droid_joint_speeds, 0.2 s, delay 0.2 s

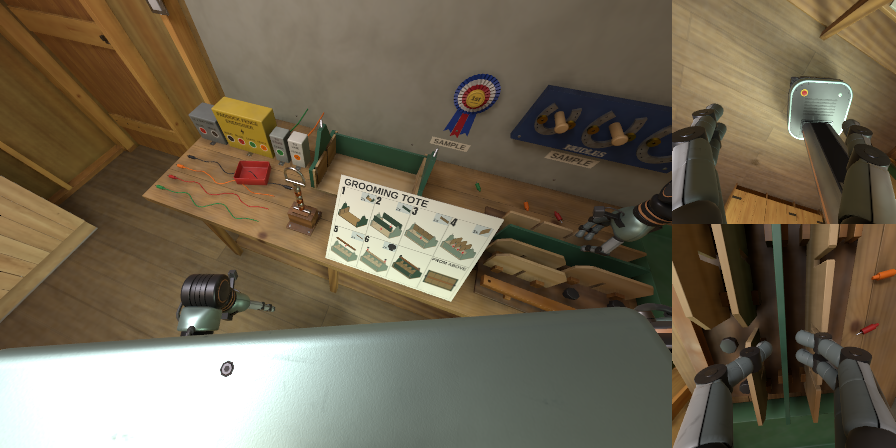R joints 8 68 50 68 -80 -9, 359 -748 142, 4 -1 -100, 89 -46 4, 26, tips 0 -22 145, 12 21 146, -12 21 146. L joints -31 6 127 5 -96 94, 251 254 29, 0 0 -100, 0 -100 0, 126, tips 0 75 145, 12 -74 147, -12 -74 147. Torso joints 837. Base. Camera 118 -7 742, 50 -3 -87, -6 -100 0

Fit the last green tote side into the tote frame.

[0.02, -0.01, -0.01, -0.02, -0.01, -0.01, 0.78, 0.000, 0.000, 0.000, 0.000, 0.000, 0.000, 0.000, 0.000, 0.000, 0.00, -0.01, 0.00, -0.01, 0.00, 0.00, 0.00, 0.000, 0.000, 0.000, 0.000, 0.000, 0.000, 0.000, 0.000, 0.000, 0.000, 0.000, 0.000, 0.00]
